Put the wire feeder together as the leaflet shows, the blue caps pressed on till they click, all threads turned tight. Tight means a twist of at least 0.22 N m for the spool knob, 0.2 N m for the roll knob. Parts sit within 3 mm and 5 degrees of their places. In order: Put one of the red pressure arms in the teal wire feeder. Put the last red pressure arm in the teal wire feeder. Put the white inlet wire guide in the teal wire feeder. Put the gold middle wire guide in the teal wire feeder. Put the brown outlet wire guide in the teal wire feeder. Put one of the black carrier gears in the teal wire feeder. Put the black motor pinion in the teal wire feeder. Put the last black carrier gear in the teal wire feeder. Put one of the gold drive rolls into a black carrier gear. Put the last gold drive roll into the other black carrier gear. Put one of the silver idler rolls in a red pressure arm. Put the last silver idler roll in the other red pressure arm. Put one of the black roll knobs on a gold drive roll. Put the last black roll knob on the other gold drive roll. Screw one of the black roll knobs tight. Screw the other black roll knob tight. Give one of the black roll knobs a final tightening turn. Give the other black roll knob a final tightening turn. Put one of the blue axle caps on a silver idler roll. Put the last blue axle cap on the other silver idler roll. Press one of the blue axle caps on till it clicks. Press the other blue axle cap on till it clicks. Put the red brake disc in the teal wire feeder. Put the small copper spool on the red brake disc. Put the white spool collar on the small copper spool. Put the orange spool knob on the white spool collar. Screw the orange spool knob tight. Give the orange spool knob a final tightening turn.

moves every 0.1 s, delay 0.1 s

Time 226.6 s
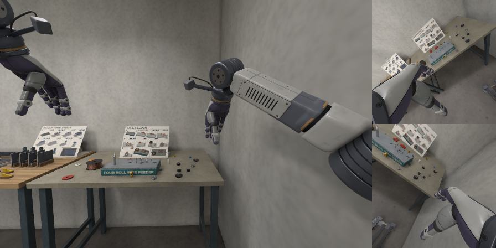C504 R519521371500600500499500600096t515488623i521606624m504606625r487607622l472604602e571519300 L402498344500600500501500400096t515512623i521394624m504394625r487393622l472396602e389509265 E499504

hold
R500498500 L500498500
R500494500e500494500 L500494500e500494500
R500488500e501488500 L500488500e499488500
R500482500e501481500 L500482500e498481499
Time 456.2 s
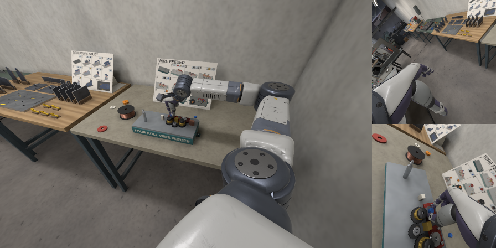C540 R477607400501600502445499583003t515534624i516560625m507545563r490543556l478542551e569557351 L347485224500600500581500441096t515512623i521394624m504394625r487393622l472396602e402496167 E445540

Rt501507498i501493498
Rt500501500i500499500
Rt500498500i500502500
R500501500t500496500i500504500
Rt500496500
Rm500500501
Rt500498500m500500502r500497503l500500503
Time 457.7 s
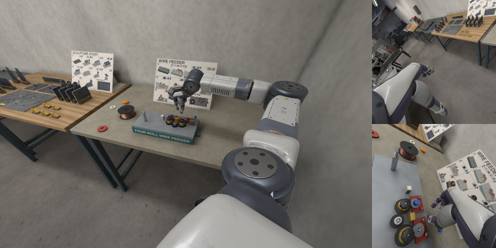C540 R493604409501600501443500582010t515529624i516565626m507543572r490540564l478539559e577554345 L347485224500600500581500441096t515512623i521394624m504394625r487393622l472396602e402496167 E445540

R551516531499498501500r500500502
R539517524m499500501
R527517516
R516515509
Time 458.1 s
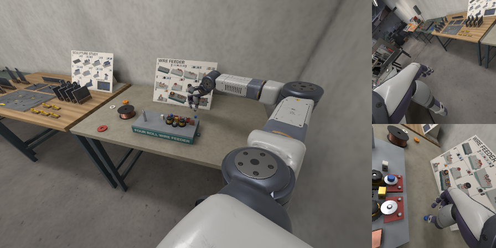C540 R509610419500600500441500581010t515529624i516565626m506543574r490540566l478539559e581553341 L347484224500600500581500441096t515512623i521394624m504394625r487393622l472396602e402495167 E445540

R507512504
R503508502i499500500
hold
hold
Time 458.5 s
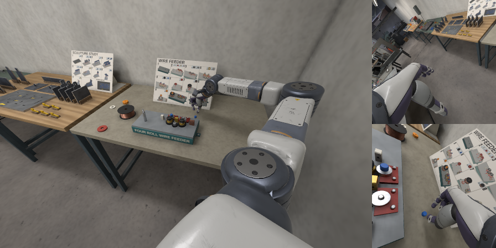C540 R511614420500600500441500581010t515529624i515565626m506543574r490540566l478539559e581553341 L347484224500600500581500441096t515512623i521394624m504394625r487393622l472396602e403495167 E445540

hold
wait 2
R499509499t500498500i500502500
R499518498
R499524498t500498500i500502500
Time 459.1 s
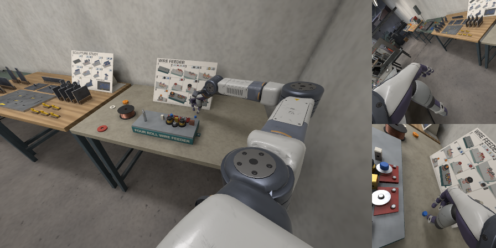C540 R511617420500600500441500581012t515527624i515566626m506543574r490540566l478539559e581553341 L347484224500600500581500441096t515512623i521394624m504394625r487393622l472396602e402495167 E445540

R500522499
R500517500
R500511500
R500505500
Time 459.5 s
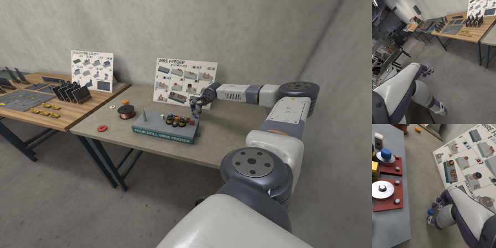C540 R511624420500600500441500581014t515526624i515567626m506543574r490540566l478539559e580554342 L347484224500600500581500441096t515512623i521394624m504394625r487393622l472396602e402495167 E445540

hold
hold
Rt500506500i500495500
hold
Rt500506500i500494500
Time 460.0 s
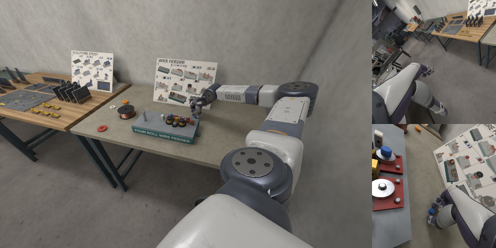C540 R511624420500600500441500581010t515529625i515565626m506543574r490540566l478539559e580554342 L347484224500600500581500441096t515512623i521394624m504394625r487393622l472396602e403495167 E445540

Rt500505500i500494500
Rt500505500i501494500
Rt500502499i500496499
Rt501506498i501492497m500500499r500500499l500500499
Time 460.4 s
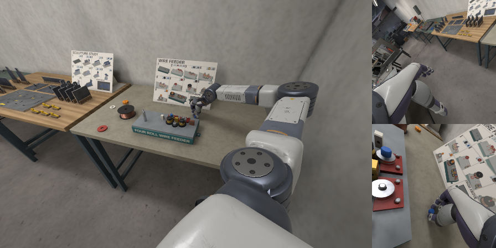C540 R511624420500600500441500581004t515533625i515561627m506543574r490540566l478539559e580554342 L347484224500600500581500441096t515512623i521394624m504394625r487393622l472396602e403495167 E445540

Rt501511496i502489496m501500497r500500497l501500497
R500494500t502513496
R499483499t502514496i502489496m500500497r500500497l501501497
R495469493500499500500t501511497i501490497m500500497r500500497l501501498
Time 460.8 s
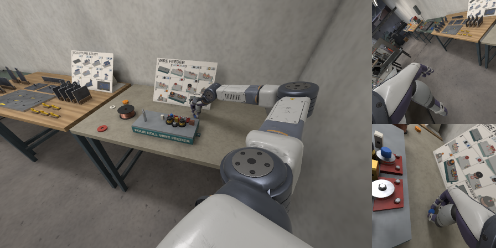C540 R511622419500600500441500581003t515534624i516559626m507543571r490540563l479539556e580553342 L347484224500600500581500441096t515512623i521394624m504394625r487393622l472396602e403495167 E445540

R488459482t501507498i501494498m500500497l500500498
R480457471500498500500t501506499i501495499m500500497r500500497l500500498
R473461461500497500500m500500497r500501498
R471470458t501507498i501493498m500501498l500501499e505503496
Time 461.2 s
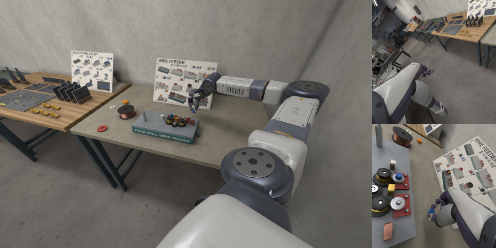C540 R505608412500600500440500580003t515534625i516560626m507544568r490540560l479540554e583552340 L347484224500600500581500441096t515512623i521394624m504394625r487393622l472396602e402495167 E445540

R472481461499498500500t501508498i501491497m500501498r500501499l500501499e501502499
R477490469t501509497i501490496m500501498r499501498l500501499e498502502
R484499477t501510497i501489497m500500498l500501498
R489503486500499500500t501512496i502489496m500500498r500501498
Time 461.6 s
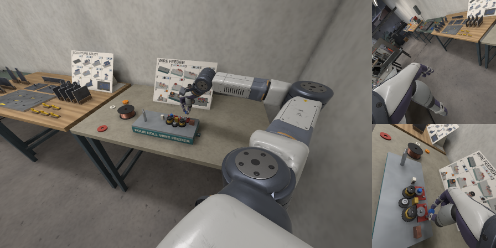C540 R495601397500600500438500579003t515534624i516559626m507545565r490542558l478541552e584552339 L347484224500600500581500441096t515512623i521394624m504394625r487393622l472396602e403495167 E445540

R494505492t500508498i501492498
R497505497t501506498i501495498m499500500r500501500
Rm500500502r500500501l500499501
Ri501494498r500500502l501499502
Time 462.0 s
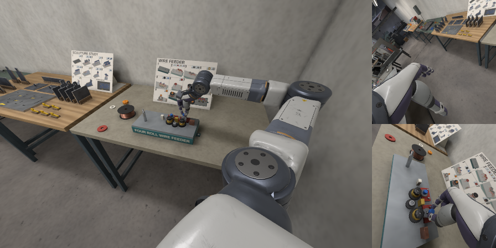C540 R493602395500600500438500578004t515534624i516560626m506545564r490542557l478542551e583552339 L347484224500600500581500441096t515512623i521394624m504394625r487393622l472396602e403495167 E445540

hold
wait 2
R500501499501500500500t500505499m500499501r500499501
R500503499503500499500
R499505498504500498500
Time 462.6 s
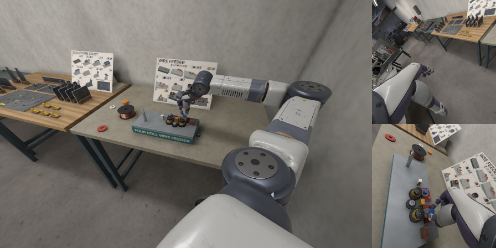C540 R493603395500600501437499578004t515533624i516560626m507544566r490542559l479541553e583552339 L347484224500600500581500441096t515512623i521394624m504394625r487393622l472396602e403495167 E445540

R499506499
R500506499
R500506500
R500505500
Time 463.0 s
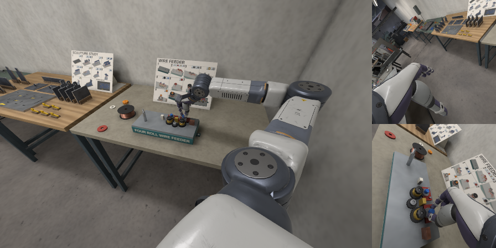C540 R493605394502600504437498578004t515533624i516560625m507544566r490541559l479541553e583552339 L347484224500600500581500441096t515512623i521394624m504394625r487393622l472396602e403495167 E445540

R500505500
R500504500
hold
hold
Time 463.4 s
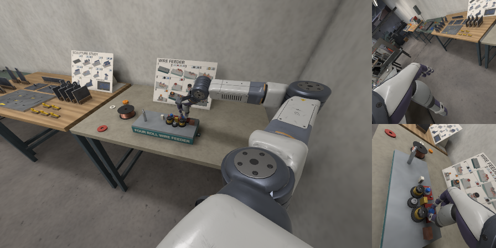C540 R493606394502600504437498578003t515533624i516560625m507544566r490541559l479541553e583552339 L347484224500600500581500441096t515512623i521394624m504394625r487393622l472396602e403495167 E445540

hold
Rt500504499i500497499
Rt500501500i500499500
Rt500498500i500502500
Rt500496500i500504500
Rt500496500i500504500
Rm500500501r500500501l500500501
Rm500500502r500499503
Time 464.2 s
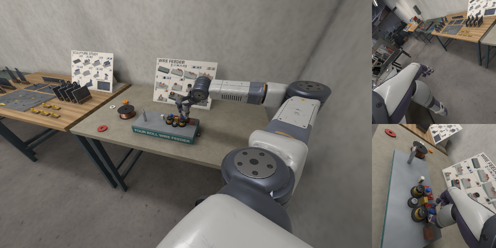C540 R493607394502600504437498578009t515530625i516564626m507544566r490541559l479541553e583552339 L347484224500600500581500441096t515512623i521394624m504394625r487393622l472396602e403495167 E445540

Rm500501504r500498503l500499502
R500497500501498502500i499500500r500498503
R501489500504493505500m499501503r500500502l500500502
R503483499506487508500m499500502r500500502l500500502
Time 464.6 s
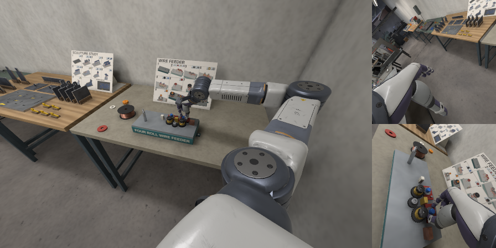C540 R493606394500600505436497577011t515529625i515565626m507544570r490539563l479540556e585552338 L347484224500600500581500441096t515512623i521394624m504394625r487393622l472396602e403495167 E445540

R506482499507483511500m500500502
R507486500507484511500m500500502r500500502l500500502
R507493502505489508500
R505500502503493505500
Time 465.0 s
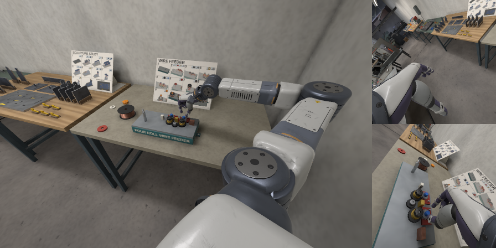C540 R494600395485598512423481561011t515529625i515565626m506544573r490539565l478540558e590550331 L347484224500600500581500441096t515512623i521394624m504394625r487393622l472396602e402495167 E445540

R502504501m500499501l501499501
R501504501
hold
hold
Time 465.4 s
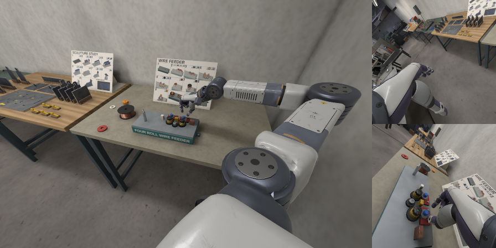C540 R495601395482597513422478558011t515529625i515565626m506543574r490540566l479539559e591549330 L347484224500600500581500441096t515512623i521394624m504394625r487393622l472396602e403495167 E445540

hold
Rt502501500i500502500m500500501
Rt523511498i499517501m499501512r500500502l500500501
Rt544529487i502546494m498521541r499504526l500498509
Rt547546472i506564480m496570547r494539552l494514536
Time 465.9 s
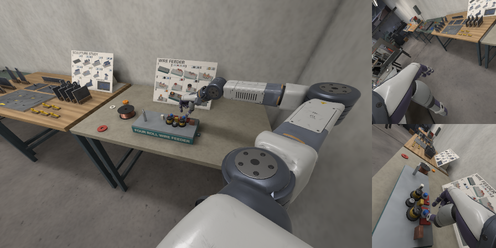C540 R495601395482597513422478558011t539539622i515585626m505545592r491539573l479538562e591549330 L347484224500600500581500441096t515512623i521394624m504394625r487393622l472396602e403495167 E445540

Rt526555459i509556473m498602516r491592536l484554541
Rt498549461i508528482m500582489r493595506l480580516
Rt487530476i506510492r499560482l485567490
Rt493510492i503500500m501509493r501519487l495531484
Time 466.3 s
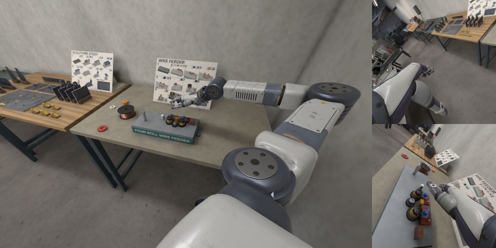C540 R495601395482597513422478558028t562600576i525639602m504647609r482636606l460613595e591549330 L347484224500600500581500441096t515512623i521394624m504394625r487393622l472396602e403495167 E445540

Rt500494505i497486512m500486510r501499500l500508493
Rt497480513i491455525m500442518r501466517l502487509
Rt484468513i492424522m501406491r505418505l509446514
Rt471459503i496430510m502418458r506412469l516423487
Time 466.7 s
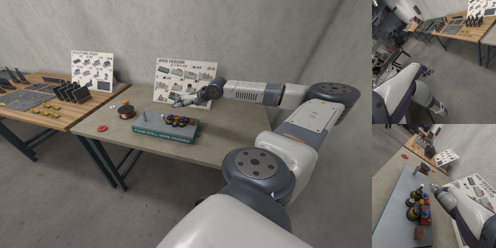C540 R495601395482597513422478558004t557589586i519610622m504607626r484617616l461611596e591549330 L347484224500600500581500441096t515512623i521394624m504394625r487393622l472396602e403495167 E445540

Rt469463493i500458499m502458454r505442446l515439460
Rt479475492i501481496m501490475l512475462
Rt490488496m501498493r501498484
Rt497496498m500499495l501500495
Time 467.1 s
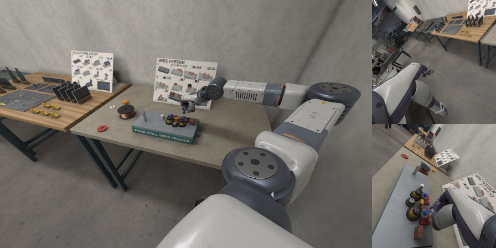C540 R495601395482597513422478558000t523547582i517550625m506544578r490540567l478538563e591549330 L347484224500600500581500441096t515512623i521394624m504394625r487393622l472396602e402495167 E445540

R500501500t498497499i500498499m500500496l500501496
R500503499t498498499
R501506499i500498500
R501507498i500500501
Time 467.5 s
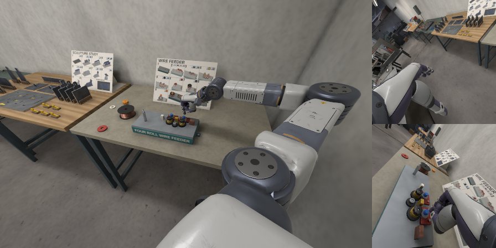C540 R495602395482597513422478558000t521544581i517548624m506544574r490540567l478539560e591549330 L347484224500600500581500441096t515512623i521394624m504394625r487393622l472396602e403495167 E445540

R501507498
R500506499500501500500
R500506500
R500506500
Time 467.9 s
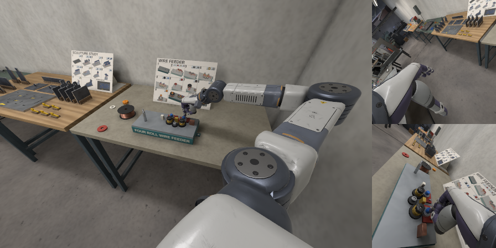C540 R495604395482597514422477558000t521544581i518547624m506544574r490540567l478539559e591549330 L347484224500600500581500441096t515512623i521394624m504394625r487393622l472396602e402495167 E445540

R500507500
R500510500
R500512500
R501514500i499503501
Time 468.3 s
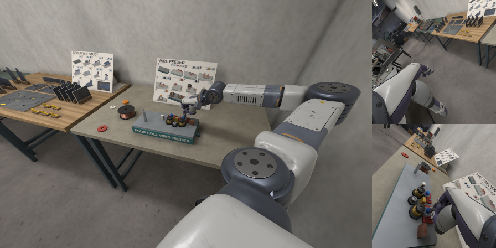C540 R495604395481597515422476558000t521544580i518546624m506544574r490540567l478539559e591549331 L347484224500600500581500441096t515512623i521394624m504394625r487393622l472396602e402495168 E445540

R501516500e500504501
R501519501
R500521501
R501523501
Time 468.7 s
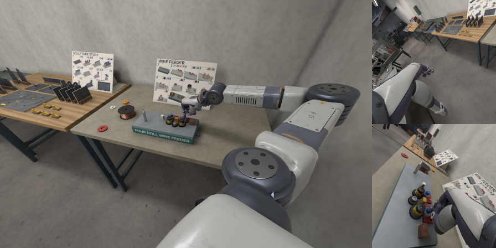C540 R495605395480597515423475558000t521544581i517547624m506544574r490540567l478539559e591550331 L347484224500600500581500441096t515512623i521394624m504394625r487393622l472396602e402496168 E445540

R501525501i499503501
R500528501
R499503504499500500500
hold
